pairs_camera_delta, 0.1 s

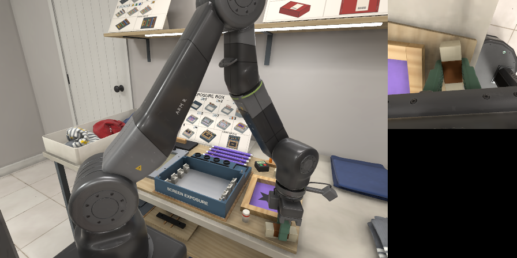R 241 278 566, -1 94 34, -23 33 -92, 27. Base. Camera 1286, 0 -94 -34

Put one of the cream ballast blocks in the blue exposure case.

position x=-2 y=-17 z=+0 grip=-9 | base forward=+0 left=+0 turn_left=+0.0
